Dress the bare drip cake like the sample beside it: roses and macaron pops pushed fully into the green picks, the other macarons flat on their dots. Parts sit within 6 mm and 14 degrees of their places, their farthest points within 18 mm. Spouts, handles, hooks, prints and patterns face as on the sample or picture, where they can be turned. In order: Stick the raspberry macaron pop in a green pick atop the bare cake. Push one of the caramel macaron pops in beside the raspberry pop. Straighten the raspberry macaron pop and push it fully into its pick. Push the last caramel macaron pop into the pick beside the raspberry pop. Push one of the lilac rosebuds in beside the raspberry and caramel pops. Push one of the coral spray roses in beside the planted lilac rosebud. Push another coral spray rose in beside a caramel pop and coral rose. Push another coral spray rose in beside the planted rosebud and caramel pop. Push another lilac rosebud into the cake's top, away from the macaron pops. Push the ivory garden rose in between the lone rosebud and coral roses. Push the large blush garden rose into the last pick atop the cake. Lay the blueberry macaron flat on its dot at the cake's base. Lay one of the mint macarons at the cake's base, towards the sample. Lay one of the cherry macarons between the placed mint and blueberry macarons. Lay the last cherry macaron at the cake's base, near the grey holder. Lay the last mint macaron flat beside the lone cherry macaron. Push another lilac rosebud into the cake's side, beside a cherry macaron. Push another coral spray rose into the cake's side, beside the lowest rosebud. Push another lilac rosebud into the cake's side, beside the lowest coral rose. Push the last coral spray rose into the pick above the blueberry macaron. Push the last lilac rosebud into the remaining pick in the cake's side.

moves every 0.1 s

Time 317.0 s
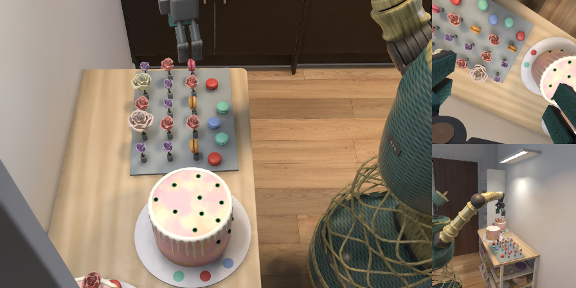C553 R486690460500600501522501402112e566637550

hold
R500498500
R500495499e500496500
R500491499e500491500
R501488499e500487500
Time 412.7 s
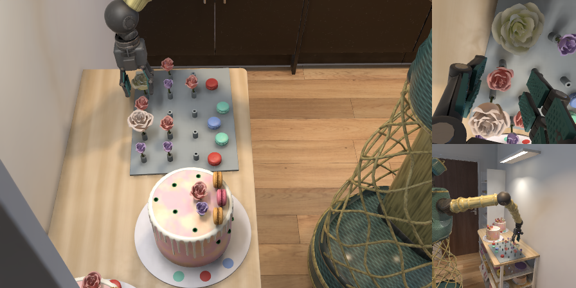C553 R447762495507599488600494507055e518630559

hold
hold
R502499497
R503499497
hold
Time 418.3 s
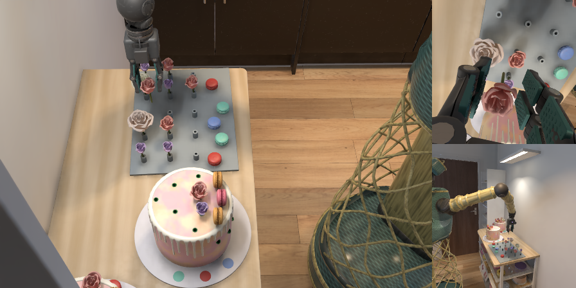C553 R460736473502599488600498505044e523614558

R527492454e491483476
R527493454500501500500e491484474
R526493455499501501500e491484472
R525493457e492484471
R524493458e492483468
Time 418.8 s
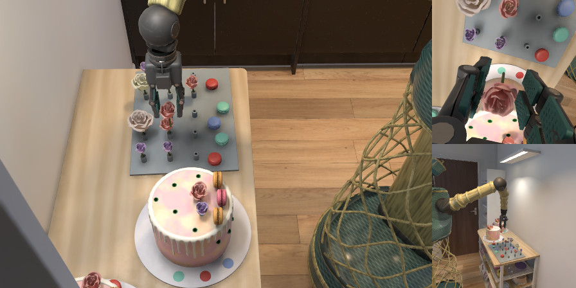C553 R474732448501599488600500504044e518603541

R525494458499501500500e492484465
R526493455e493483463
R527492454e494484461
R527492455e495485460
R524494460500501500500e496487463
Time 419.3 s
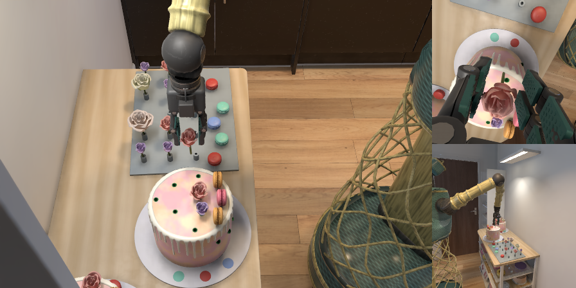C553 R488729424500599488600500503044e515593520

R520498467
R512505480
R504510493
R500507499
hold
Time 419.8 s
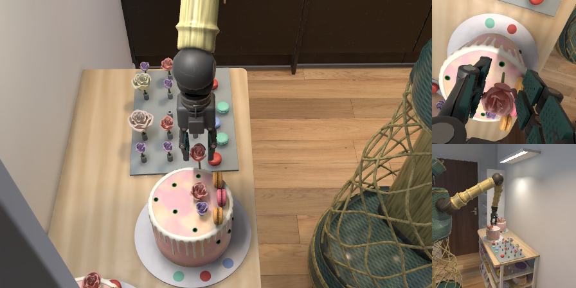C553 R493731417500599488600500502044e513591508

hold
hold
R500507500500500501500
R498515501501500502500
R498518501
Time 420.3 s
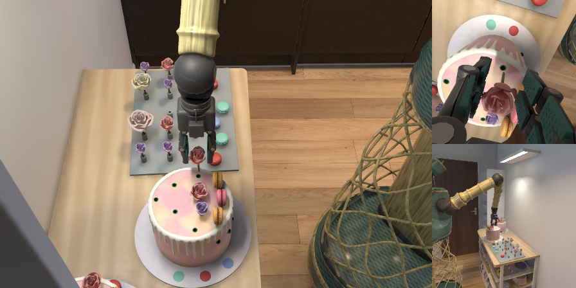C553 R492735417499599489600501502044e512591505

R499515500e495506492
R500512500e496506495
R501510500e496505495
R501507500e497503496
R500505499e498502497
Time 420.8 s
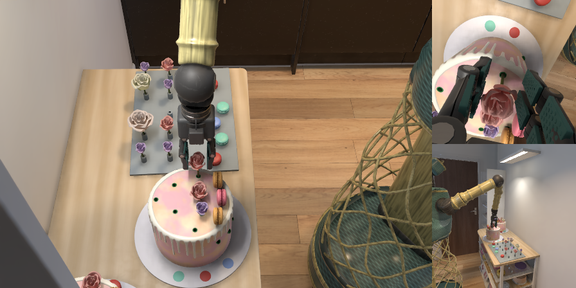C553 R492741417499599489600502502044e510594502

Re499502498
R501501500
hold
hold
R500500500500500500504
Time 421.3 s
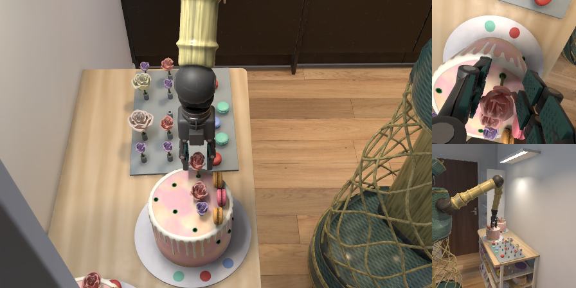C553 R492742417499599489600502502044e510595501

hold
hold
hold
R501498499
R501487499503500500500
R501475499505500500500
